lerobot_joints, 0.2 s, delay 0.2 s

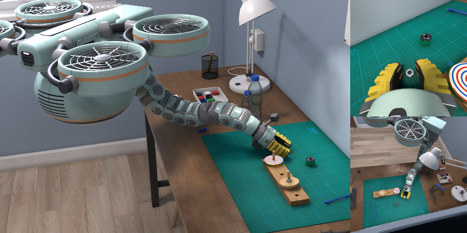R joints 101 13 -14 17 -4 -18 157, 344 -577 774, 26 -80 -54, -95 -32 2, 30. Torso joints 463. Camera -1151 -1167 1694, 73 52 -44, 56 -83 -5
{"j1.pos": 101.4, "j2.pos": 12.6, "j3.pos": -14.1, "j4.pos": 17.0, "j5.pos": -3.6, "j6.pos": -17.8, "j7.pos": 156.8, "grip.pos": 34, "t1.pos": 463.4}

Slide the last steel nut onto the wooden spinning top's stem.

{"j1.pos": 101.4, "j2.pos": 12.5, "j3.pos": -14.0, "j4.pos": 16.9, "j5.pos": -3.3, "j6.pos": -17.6, "j7.pos": 156.7, "grip.pos": 32, "t1.pos": 463.3}
